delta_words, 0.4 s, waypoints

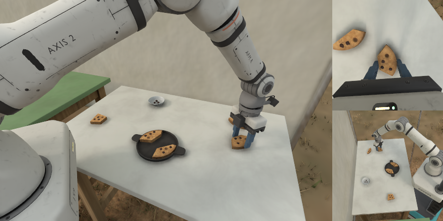R 262 446 466, 1 100 0, 36 0 -93, 51. Base. Camera 469, -2 56 83, 100 3 0

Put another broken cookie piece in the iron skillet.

R left 2 up 12 away 1 tipaway 0 close 5 B500500500
